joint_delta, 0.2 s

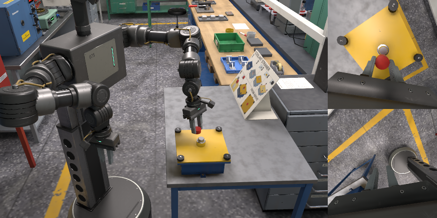R joints 114 54 -116 137 -76 5 71, 379 -337 1072, 0 0 -100, -99 -16 0, 23. L joints 96 7 -105 84 -71 -2 -29, 587 52 1025, 18 -6 -98, -27 -96 1, 37. Torso joints 840. Base. Camera 969 -945 1814, -41 74 -54, 88 47 -3

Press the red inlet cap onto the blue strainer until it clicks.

R499501500498500500497500 L489473486418515518450463 B500500500
